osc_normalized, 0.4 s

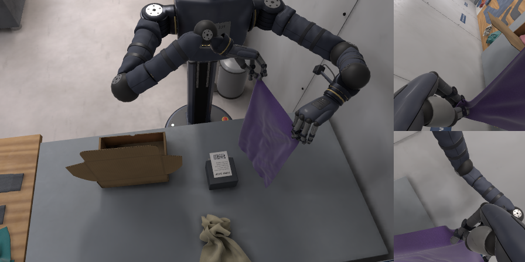R 388 77 452, 52 27 -81, -16 96 22, 0, tips 10 64 116, 21 44 123, 3 72 127, -13 68 122, -28 83 110. L 627 163 457, 39 -20 -90, -24 92 -31, 0, tips 19 -42 125, 23 -53 127, 7 -46 125, -13 -47 122, -28 -49 109. Base. Camera 986 -212 1196, -49 9 -87, 14 99 3

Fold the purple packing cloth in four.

[0.002, -0.002, -0.004, 0.000, 0.000, 0.000, 1.00, 0.000, 0.000, 0.000, 0.000, 0.000, 0.000, 0.000, 0.000, 0.000, 0.000, 0.000, 0.000, 0.000, 0.000, 0.000, 0.003, -0.006, -0.004, 0.000, 0.000, -0.007, 1.00, 0.000, 0.000, 0.000, 0.000, 0.000, 0.000, 0.000, 0.000, 0.000, 0.000, 0.000, 0.000, 0.000, 0.000, 0.000, 0.000, 0.000, 0.000]
